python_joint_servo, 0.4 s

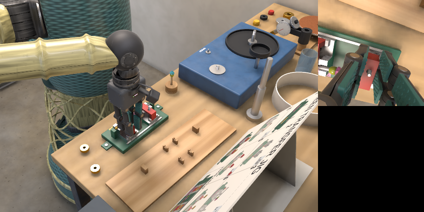R joints 111 30 84 122 108 85 -118, 543 29 66, 0 0 -100, 47 -88 0, 19. Torso joints 396. Camera 1137 -105 697, -68 25 -68, 34 94 1
arm.servo_j([1.938, 0.522, 1.472, 2.122, 1.890, 1.482, -2.058])
arm.gripper.move(0.019)
torso.move(0.396)

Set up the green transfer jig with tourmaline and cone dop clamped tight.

arm.servo_j([1.934, 0.523, 1.467, 2.125, 1.883, 1.477, -2.057])
arm.gripper.move(0.009)
